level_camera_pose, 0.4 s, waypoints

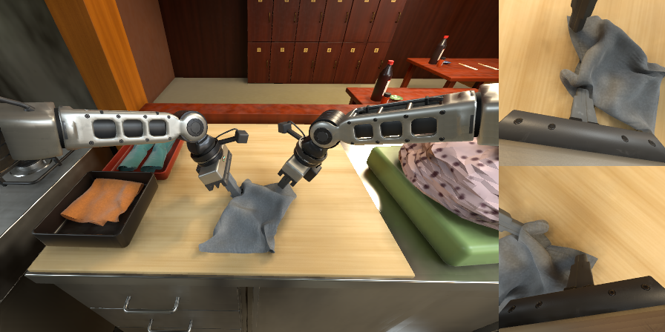R 92 400 407, -30 93 22, 60 0 80, 0. L -35 400 376, 43 90 -1, -3 0 -100, 0. Base. Head 0 40. Camera 416, 0 64 77, 100 0 0
R523600352470593522560500580000 L491600344543590499497500400000 B500500500 E500500

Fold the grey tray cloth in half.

R524600352470593522560500580001 L488600346542591498497500400000
